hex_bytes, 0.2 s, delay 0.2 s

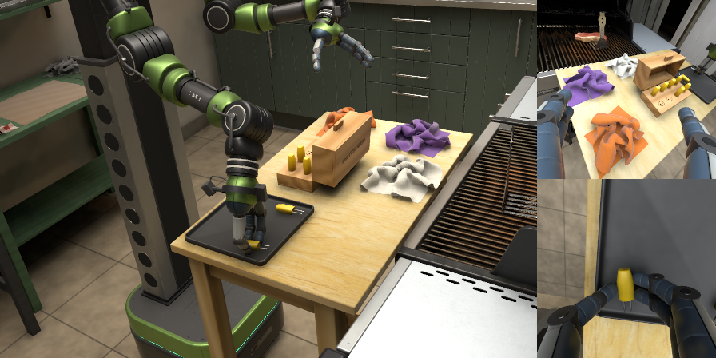R -109 666 896, 0 100 0, 32 0 95, 18, tips 0 -19 145, 12 16 147, -12 16 147. L 136 510 1413, 26 50 -83, -93 -12 -36, 126, tips 0 75 145, 12 -74 147, -12 -74 147. Base. Camera 687, -6 51 86, 99 11 0

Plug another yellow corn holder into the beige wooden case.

800800800800800800FED8008008008007E88048007ED805800800800800800800000800800800800800800800800800800800800
